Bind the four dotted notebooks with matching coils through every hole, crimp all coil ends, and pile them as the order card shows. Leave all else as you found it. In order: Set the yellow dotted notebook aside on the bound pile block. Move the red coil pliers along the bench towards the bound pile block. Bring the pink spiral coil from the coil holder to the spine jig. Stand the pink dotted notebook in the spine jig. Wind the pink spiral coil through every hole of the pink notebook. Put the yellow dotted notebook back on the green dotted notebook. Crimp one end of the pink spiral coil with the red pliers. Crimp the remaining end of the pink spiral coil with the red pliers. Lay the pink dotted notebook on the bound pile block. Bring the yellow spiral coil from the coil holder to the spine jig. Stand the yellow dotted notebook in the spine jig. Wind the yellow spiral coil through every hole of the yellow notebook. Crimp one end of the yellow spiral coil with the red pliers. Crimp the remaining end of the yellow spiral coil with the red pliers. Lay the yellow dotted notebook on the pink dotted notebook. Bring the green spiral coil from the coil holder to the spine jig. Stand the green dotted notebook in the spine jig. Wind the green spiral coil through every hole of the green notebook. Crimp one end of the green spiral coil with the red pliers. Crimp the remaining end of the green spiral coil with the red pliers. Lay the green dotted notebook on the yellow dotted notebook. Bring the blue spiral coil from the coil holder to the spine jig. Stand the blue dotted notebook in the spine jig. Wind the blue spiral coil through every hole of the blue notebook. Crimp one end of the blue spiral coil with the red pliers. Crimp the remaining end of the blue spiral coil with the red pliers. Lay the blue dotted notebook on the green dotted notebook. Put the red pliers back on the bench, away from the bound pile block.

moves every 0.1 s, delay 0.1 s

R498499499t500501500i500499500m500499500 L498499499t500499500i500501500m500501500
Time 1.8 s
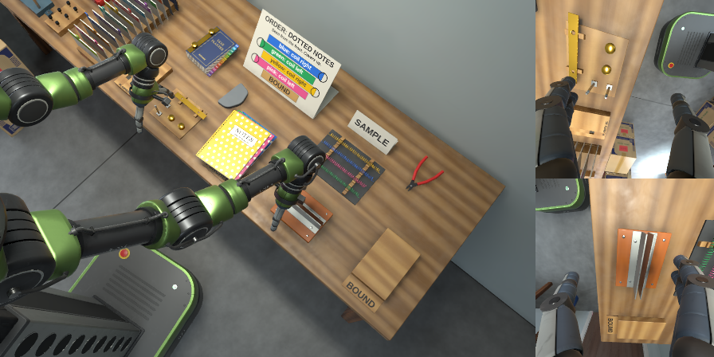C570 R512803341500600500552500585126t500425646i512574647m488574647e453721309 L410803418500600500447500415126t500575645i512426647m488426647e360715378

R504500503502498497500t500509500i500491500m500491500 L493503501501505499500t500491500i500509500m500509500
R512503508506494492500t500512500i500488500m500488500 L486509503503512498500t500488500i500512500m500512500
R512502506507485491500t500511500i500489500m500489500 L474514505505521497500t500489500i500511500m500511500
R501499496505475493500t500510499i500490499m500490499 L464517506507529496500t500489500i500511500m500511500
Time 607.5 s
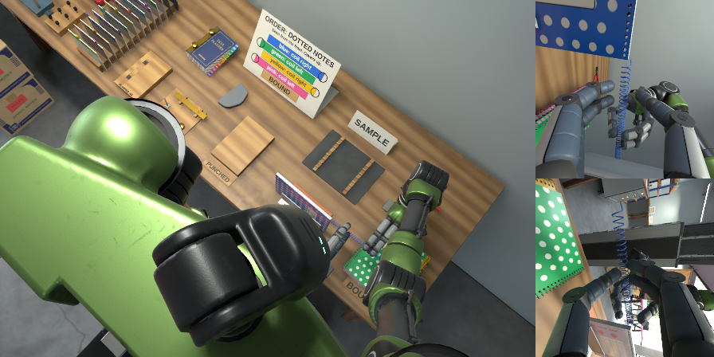C570 R567792308437528428479404481008t500486645i512512647m488512647e562728273 L549792320565514575506401513028t500523646i512478647m488478646e458741303

hold
L499500500494500505500
L499498501488500511500
L499497501481501517500
L499495501476501520500
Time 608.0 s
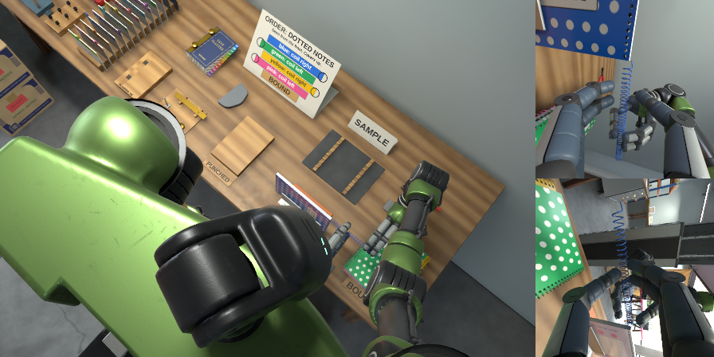C570 R567792308437528428479404481008t500486645i512512647m488512647e562728273 L550793320562528573516404524028t500523646i512478647m488478646e451740306

L499495501474501522500
R500500499 L500495501473502523500
R504500495501500499500 L501495501472502524500
R508499491503500497500 L501495501472502524500
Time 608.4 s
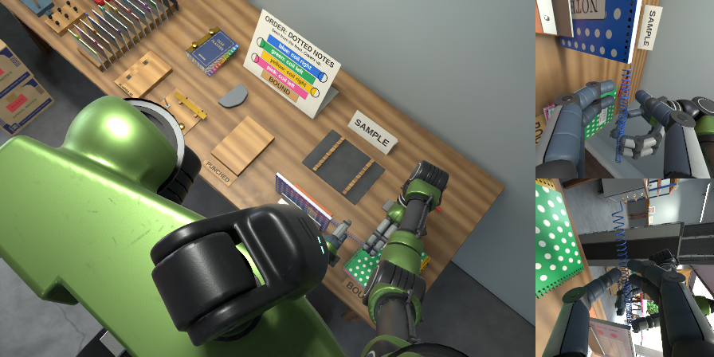C570 R567792308437528428479404481008t500486645i512512647m488512647e562728273 L549793321550564558540424551028t500523646i512478647m488478646e440739310

R507498491510500491500 L501495501472501523500
R503497493517499485500 L501496501472501523500
R499496495524498479500 L501496502472501523500
R496496496527498477500 L501496503472502523500
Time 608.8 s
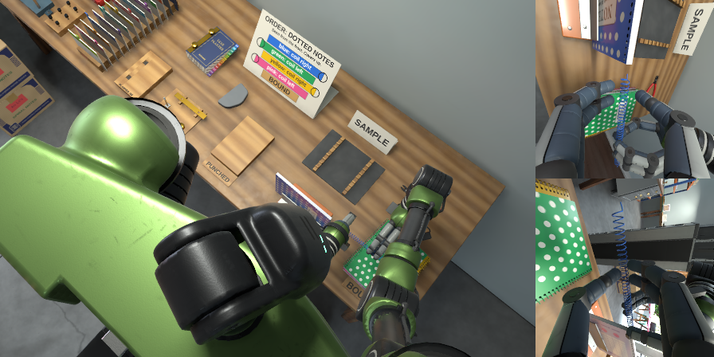C570 R569792306443548433466412466008t500486645i512512647m488512647e556734261 L549792321529590531557457570028t500523646i512478647m488478646e438739307

R496496496528498476500 L497497507473502522500
R496496497528499475500 L490497513476502521500
R496496497529499475500 L476498523483502515500
R495496497529499475500 L463499533491502509500
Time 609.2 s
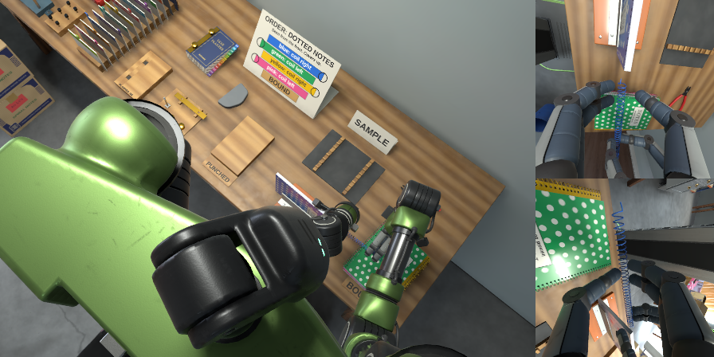C570 R569792306463581454445441440008t500486645i512512647m488512647e545740242 L546791325507600504564493577028t500523646i512478647m488478646e445740302

R495496496529498475500 L454505540496502505500
R494497496528498475500 L452510541499502504500
R495498496529498475500 L458512536500502504500
R496499496529499475500 L466512529t500495500i500505500m500504500
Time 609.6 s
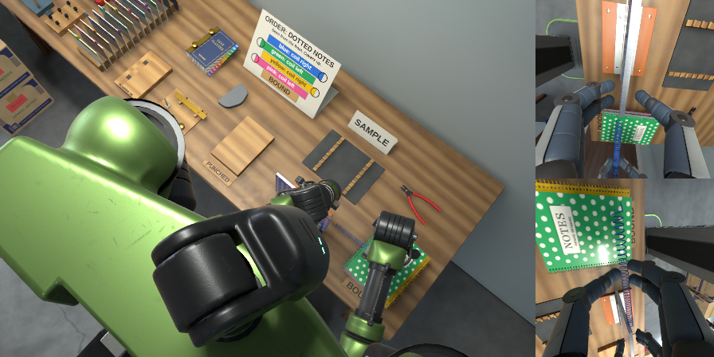C570 R568791305490598484435481426008t500486645i512512647m488512647e537740219 L531794338502600499566499575028t500523646i512478647m488478646e437738296

R497499496529499475500 L480508518501501502500t500488500i500511500m500511500
R496499496529498475500 L490504509t500493498i500505499m500505499
R496500496528498476500 L497501502t500497500i500503500m500502500
R495501496528497476500 Lt500498499i500502499m500501499
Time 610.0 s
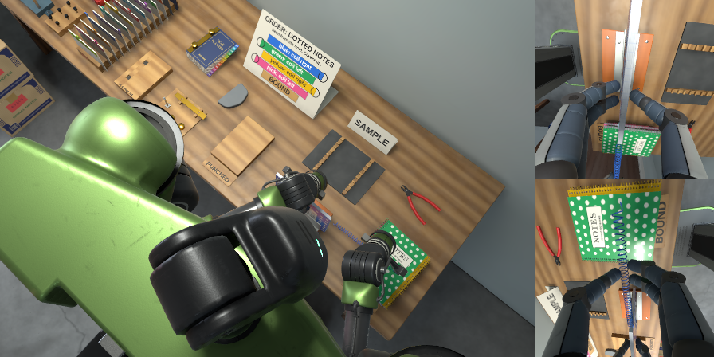C570 R568791305519597517437525427008t500486645i512512647m488512647e537734197 L526796343500600500567500574013t500515645i512485646m488485646e436738294

R495501497528498476500 Lt500490497i500509498m500508498
R495502497528497476500 Lt500498500i500502500m500501500
R496501499529497476500 Lt500499501i500502501m500503501
R497501499529497476500 Lt500498499i500502499m500501500
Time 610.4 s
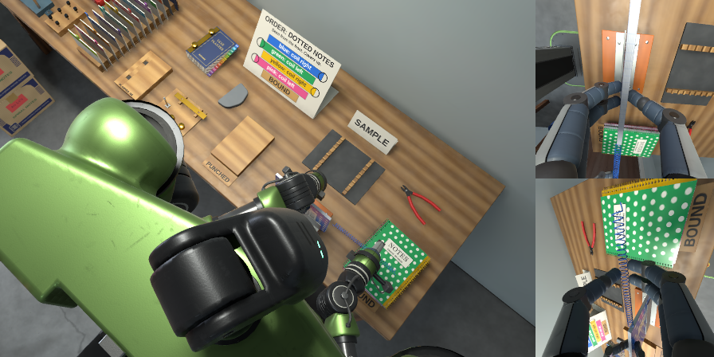C570 R567792304542579545451562439008t500486645i512512647m488512647e547730188 L526796343500600500567500575008t500512645i512488646m488487646e436738294

R496500501527498478500 Lt500491496i500508497m500506498
R496499501523498481500 Lt500486494i500511496m500510496
R496499501516499487500 Lt500489495i500509496m500509496
Lt500491496m500508497
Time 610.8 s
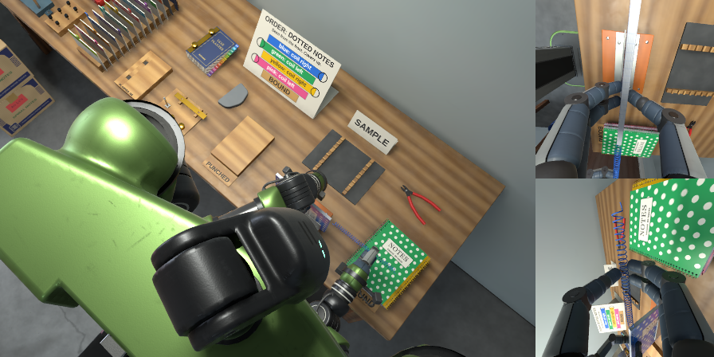C570 R566791305556552565469585458008t500486645i512512647m488512647e555731193 L526796343500600500567500575003t500510644i512489646m488489646e436738294

Lt500492497i500508497m500507498
hold
R500499500500500500500 Lt500493497
Lt500493497i500507497m500506497
Li500506498m500505498
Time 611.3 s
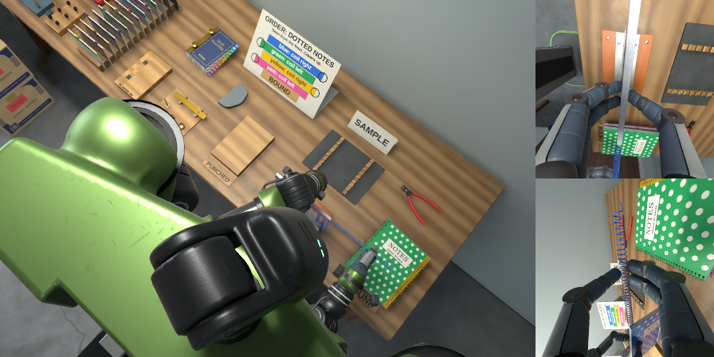C570 R566791305557549566470587461008t500486645i512512647m488512647e555732194 L526796343500600500567500575004t500510644i512489646m488489646e436738294

Lt500494498
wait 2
Lt500495498m500504498
R498500500 Li500505498
R496500501500499500500
R496500502
R496500502
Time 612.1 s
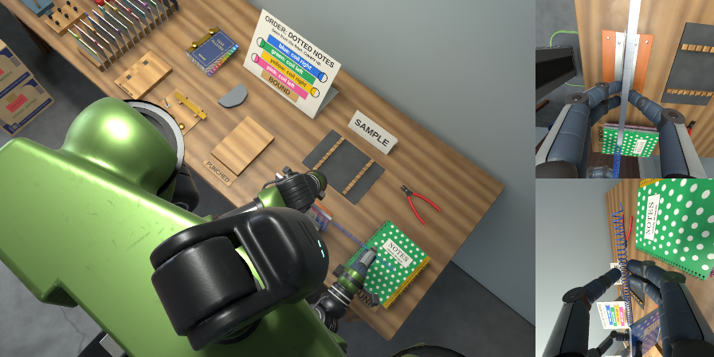C570 R566791305556549566471587460008t500486645i512512647m488512647e555732194 L526796343500600500567500575004t500510644i512489646m488489646e436738294

hold
R497500501
hold
R498499501501499500500
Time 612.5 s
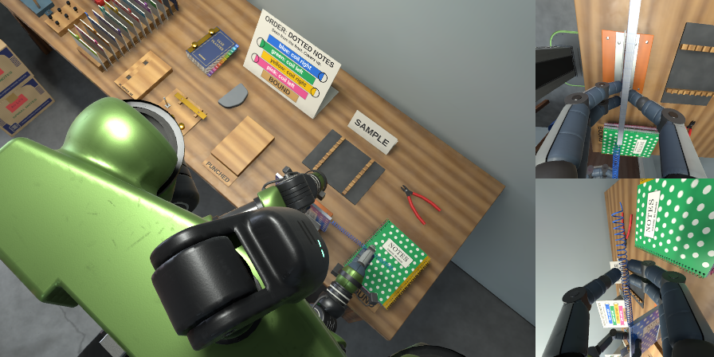C570 R565791306556549567471587460008t500486645i512512647m488512647e556732195 L526796343500600500567500575004t500510644i512489646m488489646e436738294

hold
R498500500
R498500500500500500500
R498500501
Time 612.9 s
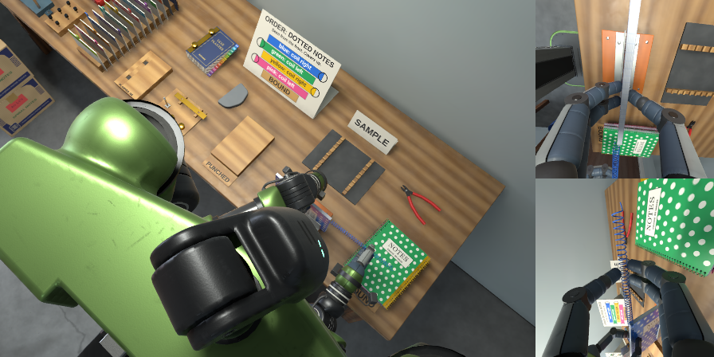C570 R564791306555549567471587461008t500486645i512512647m488512647e556732195 L526796343500600500567500575004t500510644i512489646m488489646e436738294

R498499501
R498499501
R498499501
hold
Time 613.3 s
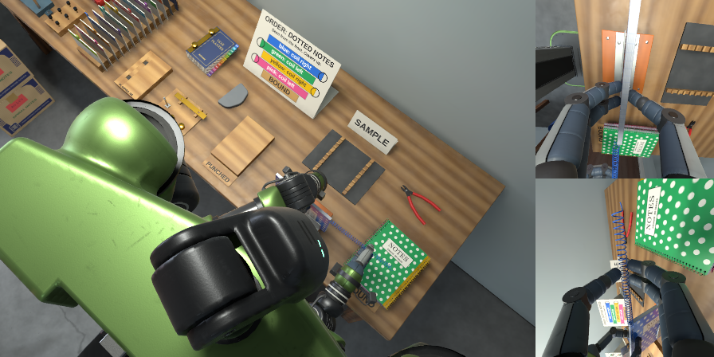C570 R564791306556549567471587461008t500486645i512512647m488512647e556732195 L526796343500600500567500575004t500510644i512489646m488489646e436738294

R498500502
hold
R498500502
hold
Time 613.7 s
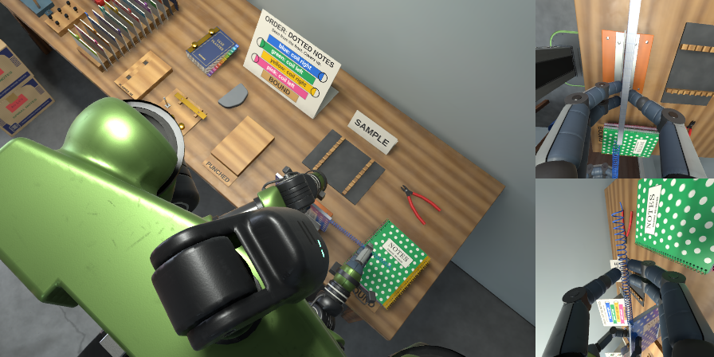C570 R564791307556549567471587461008t500486645i512512647m488512647e556732196 L526796343500600500567500575004t500510644i512489646m488489646e436738294

R499499502t500503499i500498499m500496498
R499499502
R499499503
hold
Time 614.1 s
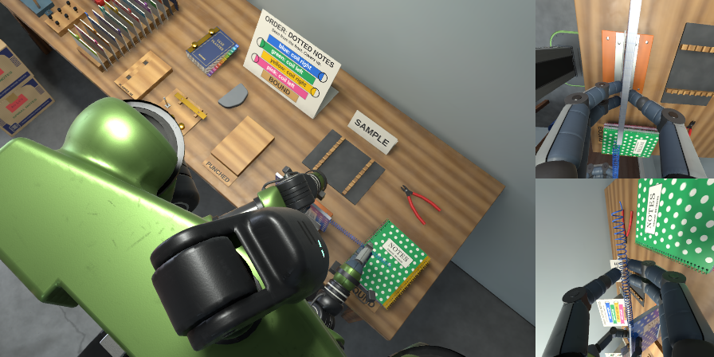C570 R564791307556549567471587461008t500487645i512512646m488512646e555733196 L526796343500600500567500575004t500510644i512489646m488489646e436738294

R498500502t500505498i500497499m500495498
hold
R498500501
R498500501i500497499
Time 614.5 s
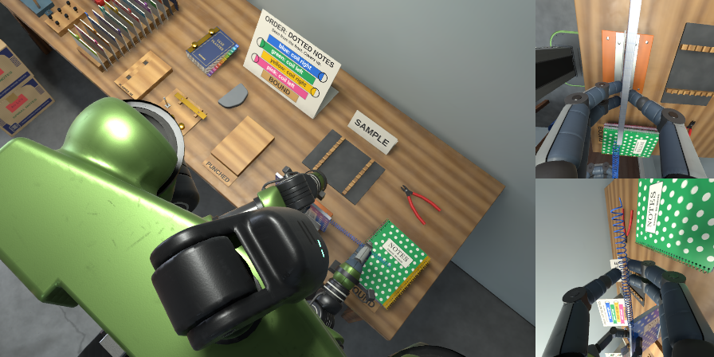C570 R563791308556549567471587461007t500487645i512512646m488512646e555733196 L526796343500600500567500575004t500510644i512489646m488489646e436738294

R497500502t500505498i500496499m500495498
hold
hold
R499500500t500497502i500502501m500503502
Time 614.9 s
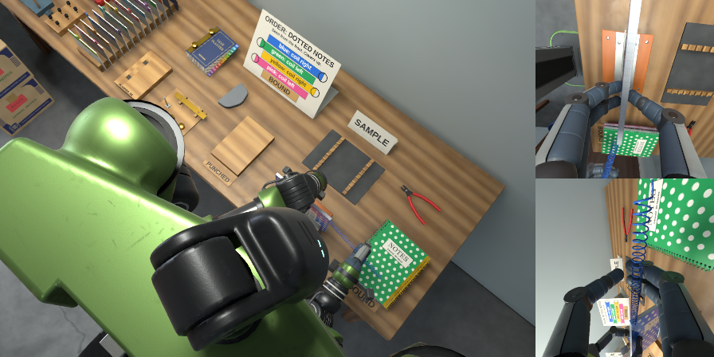C570 R563791308556549567471587461000t500491643i512509645m488508645e555733197 L526796343500600500567500575004t500510644i512489646m488489646e436738294

R498499500m500504502
Ri500503501
hold
hold
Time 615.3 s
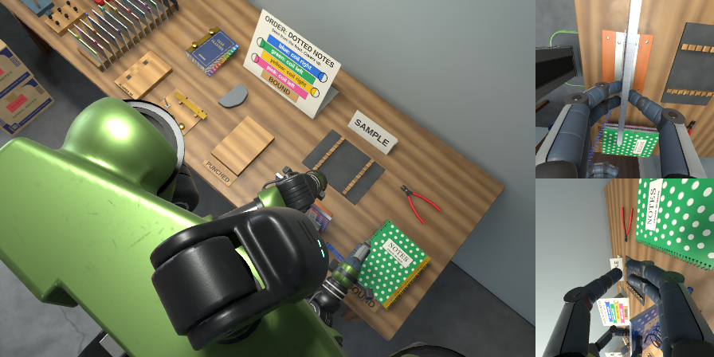C570 R562791308555549567471587461006t500488645i512511646m488511646e556733197 L526796343500600500567500575004t500510644i512489646m488489646e436738294

hold
hold
hold
hold
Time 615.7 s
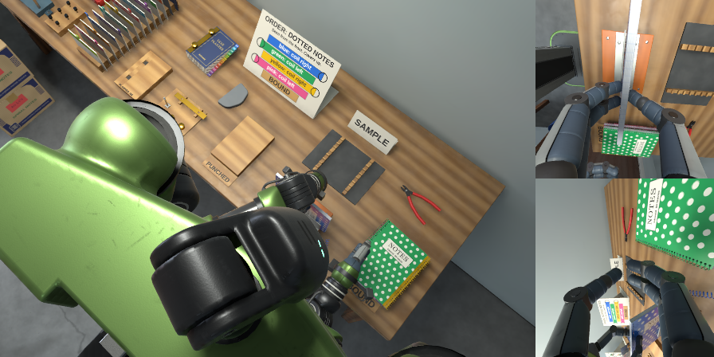C570 R562791308556549567471587461006t500488645i512511647m488511646e556733197 L526796343500600500567500575004t500510644i512489646m488489646e436738294

hold
hold
hold
hold
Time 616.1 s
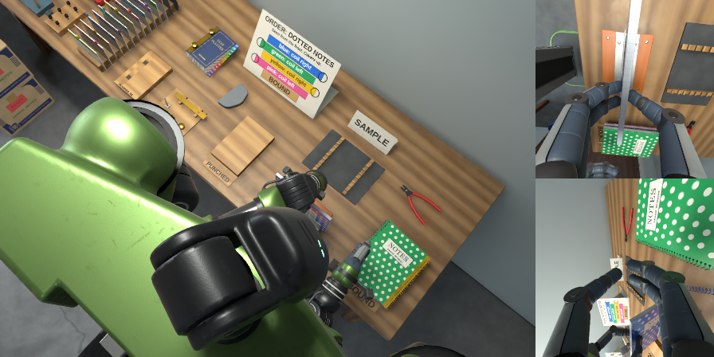C570 R562791308556549567471587461006t500488645i512511647m488511646e556733197 L526796343500600500567500575004t500510644i512489646m488489646e436738294

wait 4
R495503496498505506500t500491500i500509500m500509500
R490507493497511512500
R483511488495518520500
R480514486493522524500
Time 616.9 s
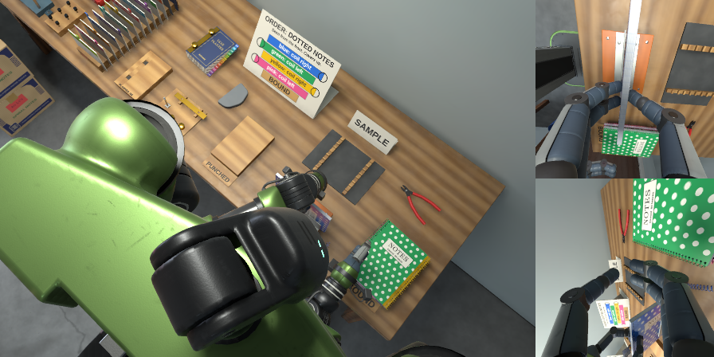C570 R561793307556555562461584461020t500480646i512518646m488518646e558734200 L526796343500600500567500575004t500510644i512489646m488489646e436738294

R477516484491524527500i500501500
R477517483491524528500
R477516482491524528500
R478516482491525528500
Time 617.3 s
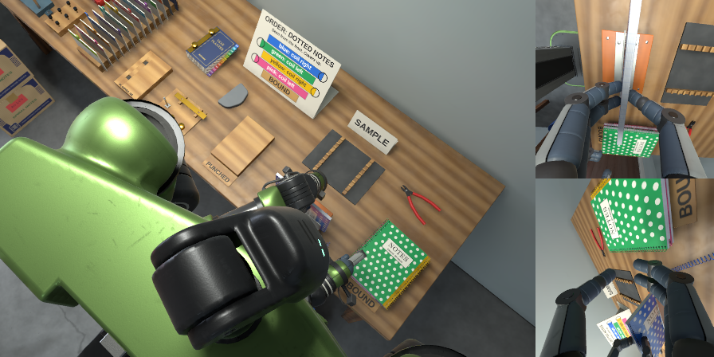C570 R554798301550576542429564470024t500479645i512520647m488520646e557736206 L526796343500600500567500575004t500510644i512489646m488489646e436738294

R478516483491525529500
R478517483491525529500
R479517482491525528500
R479517482491525528500
